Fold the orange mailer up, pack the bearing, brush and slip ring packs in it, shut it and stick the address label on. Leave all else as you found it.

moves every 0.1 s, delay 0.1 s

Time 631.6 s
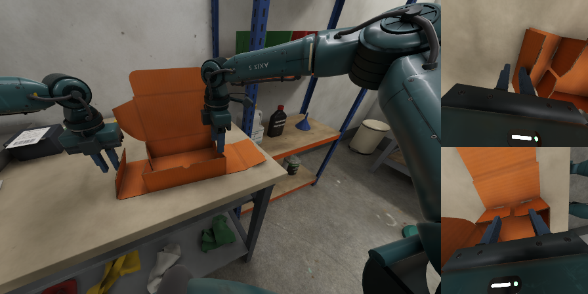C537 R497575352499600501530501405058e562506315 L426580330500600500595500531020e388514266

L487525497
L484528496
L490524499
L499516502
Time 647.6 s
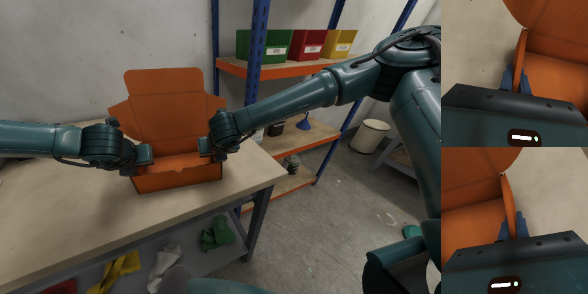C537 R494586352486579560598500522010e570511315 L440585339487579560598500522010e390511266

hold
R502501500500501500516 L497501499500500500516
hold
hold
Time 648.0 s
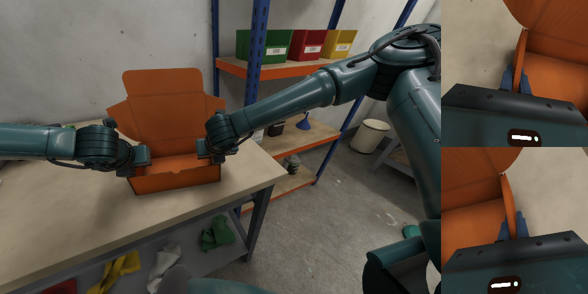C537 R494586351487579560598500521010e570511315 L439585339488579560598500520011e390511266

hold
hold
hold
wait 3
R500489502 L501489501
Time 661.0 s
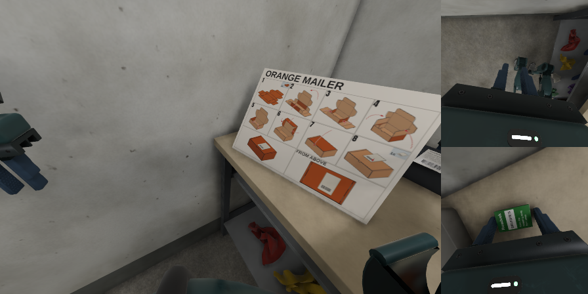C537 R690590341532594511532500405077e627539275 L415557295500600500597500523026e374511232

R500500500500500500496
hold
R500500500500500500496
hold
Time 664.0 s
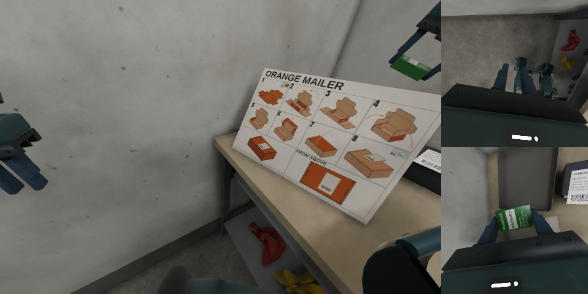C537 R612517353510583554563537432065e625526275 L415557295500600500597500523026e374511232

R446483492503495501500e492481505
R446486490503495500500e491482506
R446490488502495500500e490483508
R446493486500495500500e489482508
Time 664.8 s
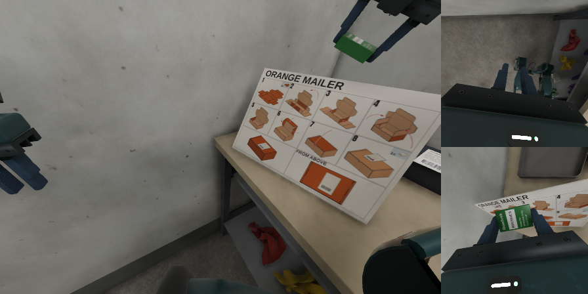C537 R566507343502581559572540443065e616511282 L415557295500600500597500523026e374511232

R459502483499497500500e484481506
R470501488499498500500e488485503
R485501494
R495501498
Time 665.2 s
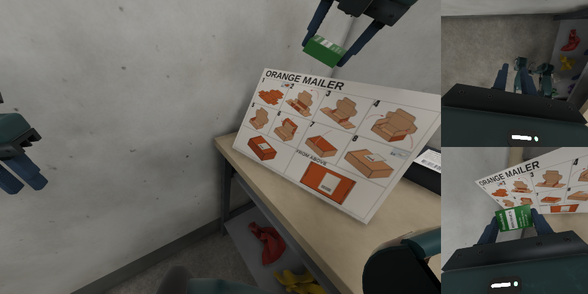C537 R548508336501581558575538446065e609503285 L415557295500600500597500523026e374511232

hold
hold
hold
hold
B499500496
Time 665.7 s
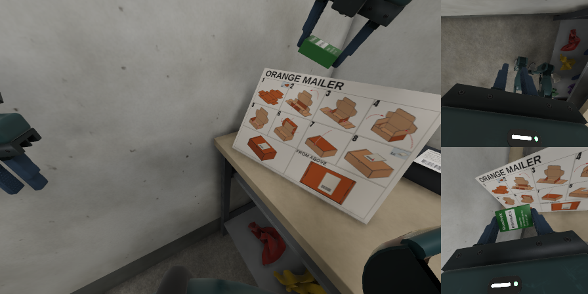C537 R547508336501581558575538446065e609503285 L415557295500600500597500523026e374511232

B497498486
B494497472
B491495457
B489494444
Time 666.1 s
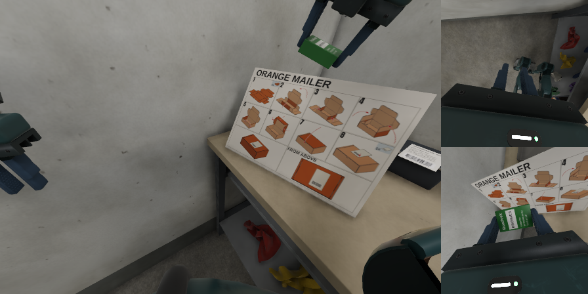C537 R547509336501581558575538445065e608503287 L415557295500600500597500523026e373511230

B487494434
B485493428
B484493425
B485493425
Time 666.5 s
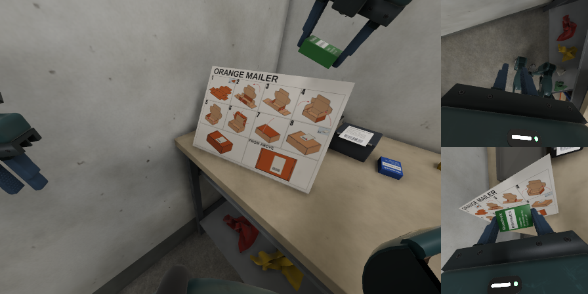C537 R547508336501581558575538446065e607503289 L415557295500600500597500523026e373511229

B486493429
B487494437
B489495447
B492496459
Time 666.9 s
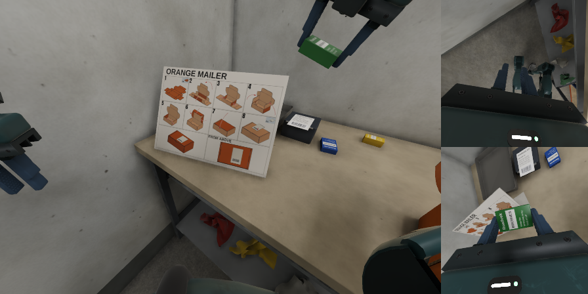C537 R547508336500581558575538446065e609503285 L415557295500600500597500523026e374511232

B495497474
B498499488
B499499491
B498496481
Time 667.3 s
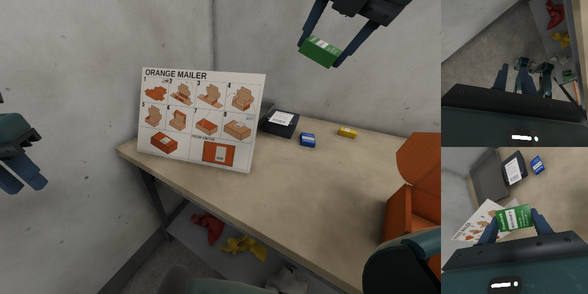C537 R547508336501581558575538446065e609503285 L415557295500600500597500523026e374511232

B496493465
B494491451
B493489440
B492487432
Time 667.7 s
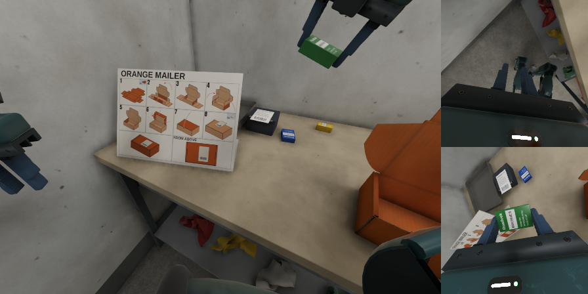C537 R547508336501581558575538445065e607503288 L415557295500600500597500523026e373511229

B491486426
B490486424
B490487426
B491488431
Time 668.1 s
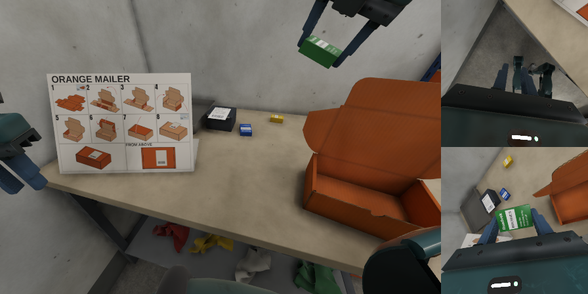C537 R547508336501581558575538446065e609503285 L415557295500600500597500523026e374511232

B493489439
B494490449
B495493462
B497496476
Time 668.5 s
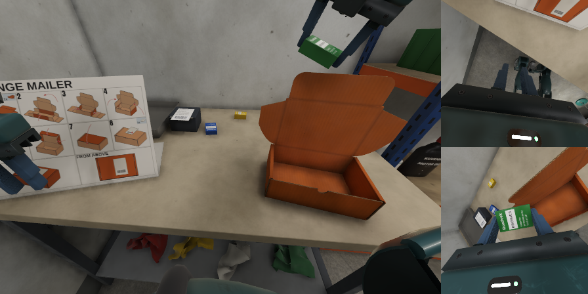C537 R547508336500581558575538446065e607503287 L415557295500600500597500523026e373511230

B499498489
B500498490
B500495479
B500492463
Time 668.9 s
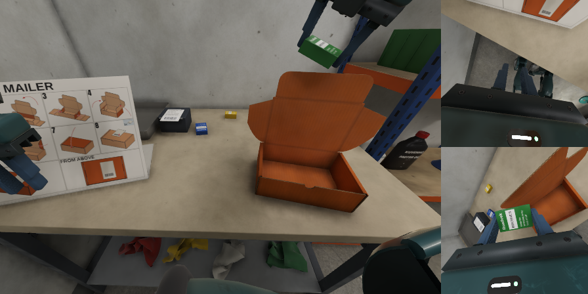C537 R547508336501581558575538445065e609503285 L415557295500600500597500523026e374511232

B500489449
B499486438
B499484431
B498484426
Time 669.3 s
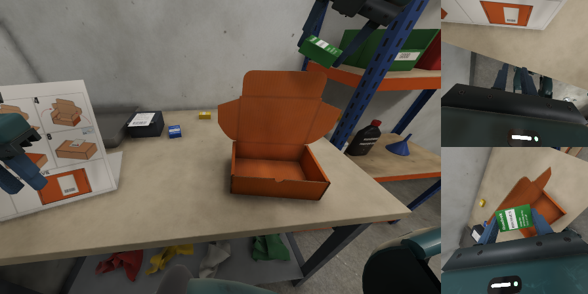C537 R547508336501581558575538445065e607503288 L415557295500600500597500523026e373511228

B498484425
B499484427
B499485433
B499487441
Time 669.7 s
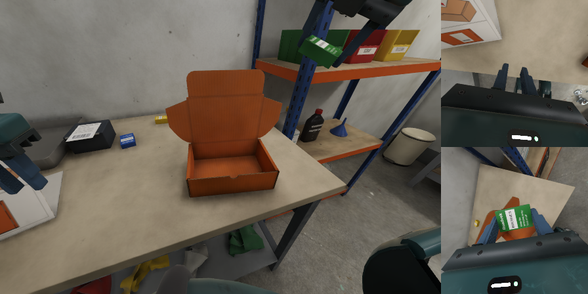C537 R547509336501581558575538446065e609503285 L415557295500600500597500523026e374511232

B499490452
R499499499 B500493465
B500496480
hold
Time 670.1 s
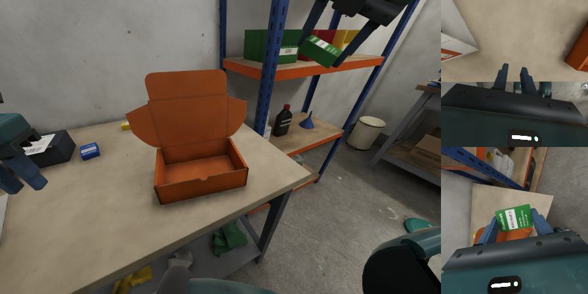C537 R547508335500581558575538446065e609503285 L415557295500600500597500523026e374511232

hold
hold
hold
hold
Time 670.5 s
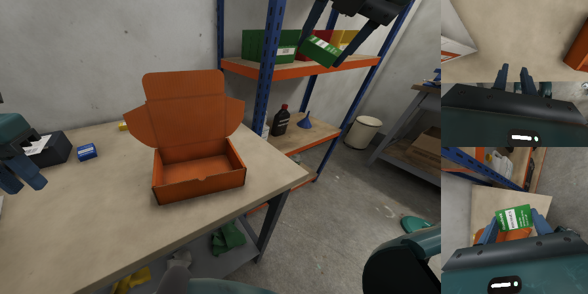C537 R547508335501581558575538445065e609503285 L415557295500600500597500523026e374511232

hold
R492506499499502500500
R482513499497504499500
R471521499496507498500
R464526498495509498500
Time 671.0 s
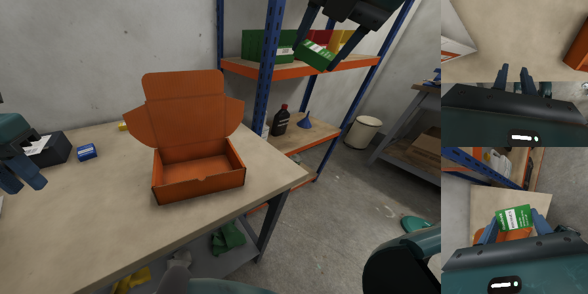C537 R544511335503582556573537443065e606501287 L415557295500600500597500523026e374511232

R460529497494509499500
R459529497494509499500e463485517
R459529497494509499500e460486517
R459529497494509499500e457490517
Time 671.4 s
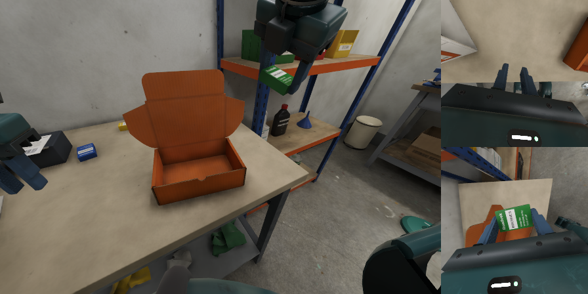C537 R525524334513587547565529429065e588494296 L415557295500600500597500523026e374511232

R459529498494509499500e455494518
R459529498494509498500e454497517
R460529497494509498500e453500516
R459529497494509499500e452504514
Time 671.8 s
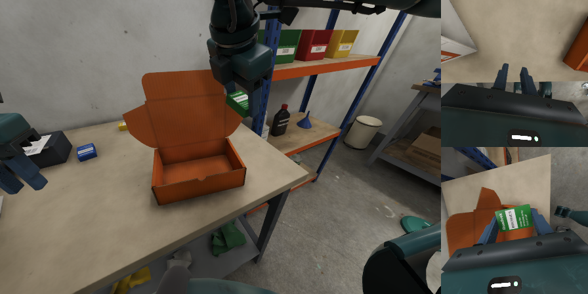C537 R510535333520590538556521420065e574492302 L415557295500600500597500523026e374511232

R459529497494509499500
R459528497494509499500
R459528497494509499500
R459529498495509499500
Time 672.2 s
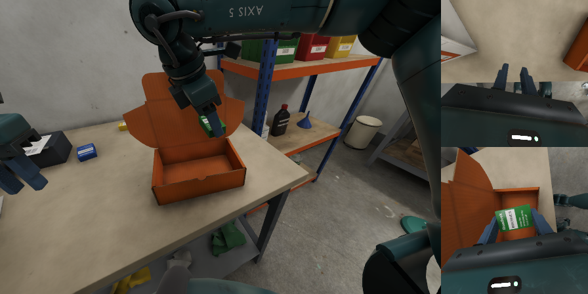C537 R493548332527593526545512412065e553495307 L415557295500600500597500523026e374511232

R458529498495509498500
R459527497495509499500
R467522497495507499500
R477516498497505500500
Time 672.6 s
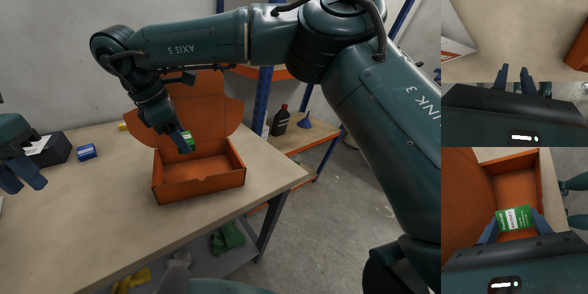C537 R473561330532594513531502405065e528506309 L415557295500600500597500523026e374511232

R488509500499503500500
R496503500
hold
R500499500
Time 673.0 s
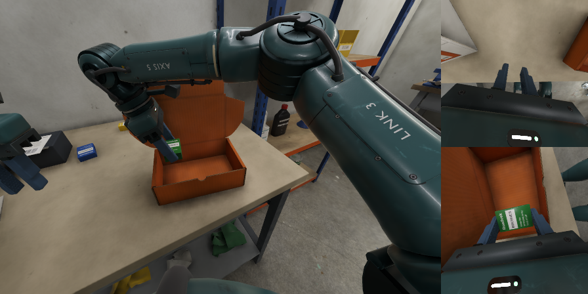C537 R469564330533594510528500404065e525508308 L415557295500600500597500523026e374511232

R500501500
R500508500
R500518500
R500530500
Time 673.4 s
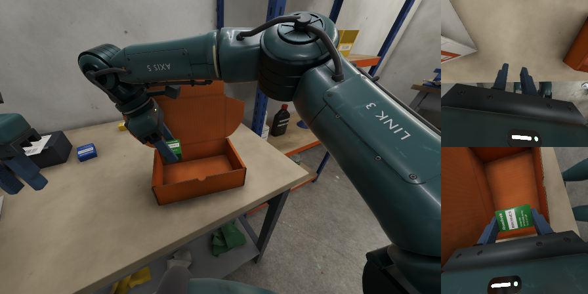C537 R469566330533594510528501404065e525510309 L415557295500600500597500523026e374511232

R500539499e498514506
R501543499e497516506
R500540499e496518506
R500529500e498513504
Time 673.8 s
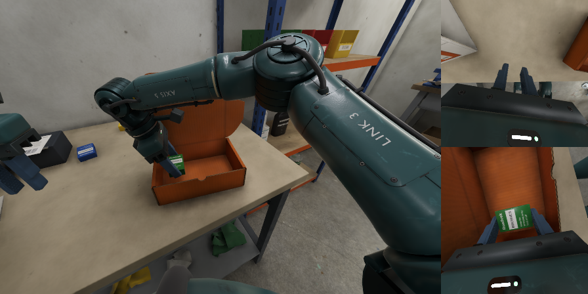C537 R469583330533594510528500404065e524517312 L415557295500600500597500523026e374511232

R500516500
R500506500
R500502500499500500510
R500500500499500500509
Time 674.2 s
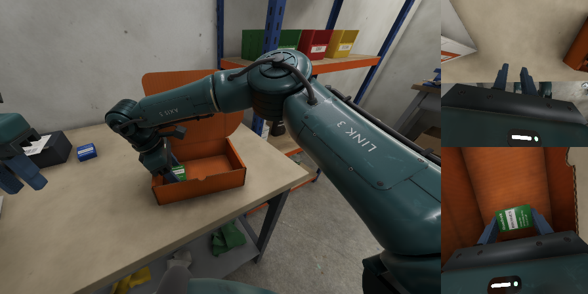C537 R469589330533594510528501404065e523518312 L415557295500600500597500523026e374511232

R500500500500500500500
hold
hold
hold
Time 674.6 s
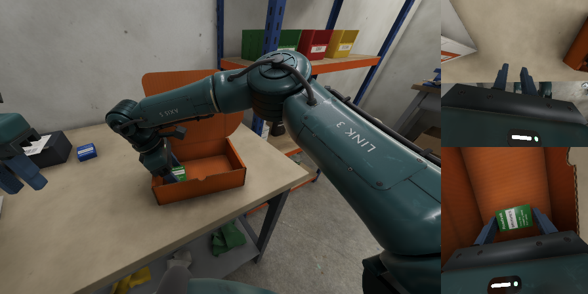C537 R469589330533594510528500404074e523519312 L415557295500600500597500523026e374511232

R500489500 L495502509501498500540
R500476500 L490505519501496501540
R500462500 L484509531502494501540
R501453500 L479510540503493502537
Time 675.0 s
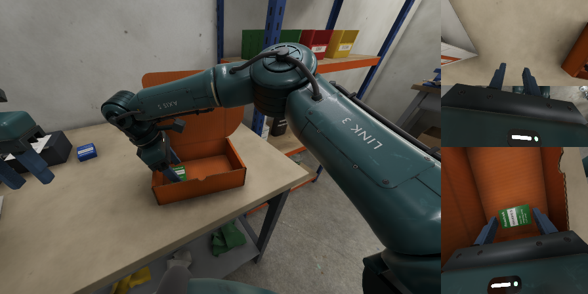C537 R469580330533594510528500404074e524514311 L412559302499600502596500528045e375511236

R506451500499497500500 L477511544503492502500e508497524
R514457499498493501500 L477511544503491502500e510496525
R527472499497486502500 L477511544503491502500e510499525
R538486499495478502500 L476512544504491502500e511502528
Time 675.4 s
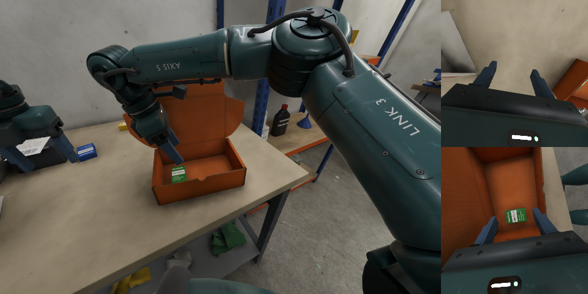C537 R473563329531595511535499406074e528507310 L403563318497600505592501538073e377510243

R544495499494474503500 L476512545504491502500e512503529
R546497498493474503500 L476511545504491502500e514505531
R547498498493474503500 L477510544504492502500e516507533
R547498498493473503500 L477511544504492502500
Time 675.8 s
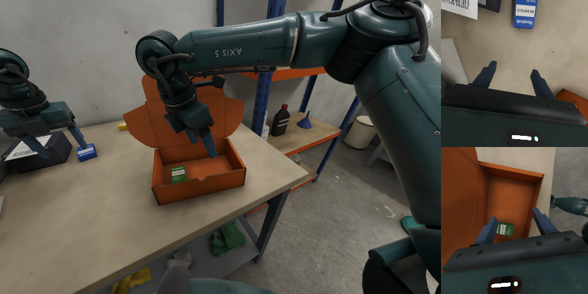C537 R494561329521597513570494429074e558504313 L393569339493599509586501551073e384512259

R546498498493473503500 L476511545503491502500
R546498497493474503500 L477510544503491502500
R547498497493474503500 L481508536503493502500
R547497497494474503500e553514484 L486506525503495502500
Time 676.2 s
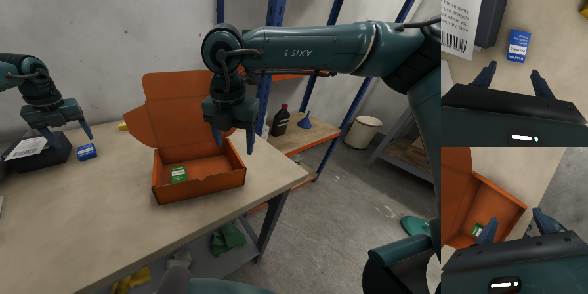C537 R514560328511599511592494461074e582510311 L384573356490599512579501561073e395519274

R547497497494473503500 L493503514
R546497497494473503500
R546497497493473503500
R545497497494474503500
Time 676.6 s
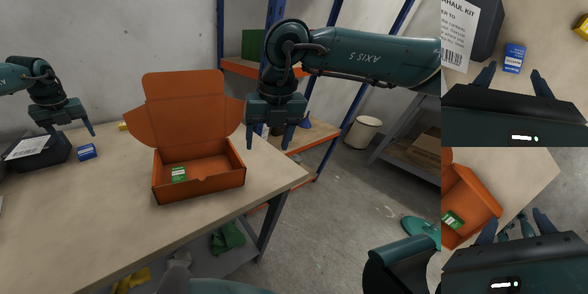C537 R534558327503600505600497500074e603518302 L382574360489599513578500563073e398522278

R538498497495479502500
R527499497496484501500
R514499499498491500500
hold
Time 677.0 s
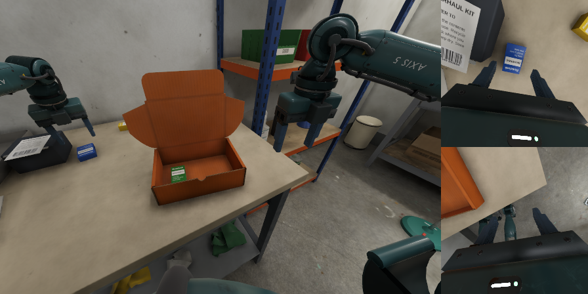C537 R546557326500600500597500524074e612524295 L382574360489598513578500563073e397521278

hold
hold
hold
L500505501
L500511502
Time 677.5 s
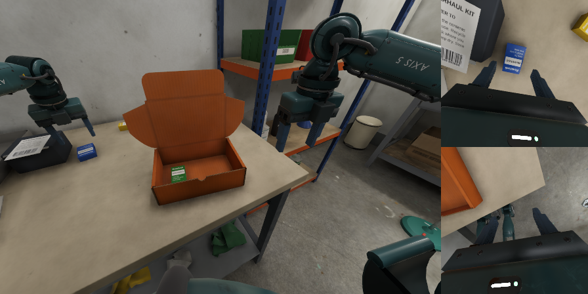C537 R546557326500600500597500524074e612523295 L382574360489598513578500563073e397522278

L500518504
L499523504
L499526504
L499525503
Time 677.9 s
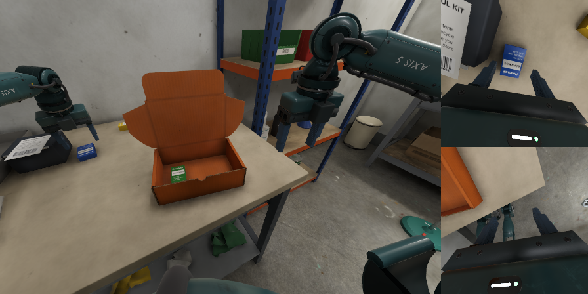C537 R546557326500600500597500524074e612523295 L382581361489598513578500563073e398525279

L499520502
L499515501
hold
L500503500
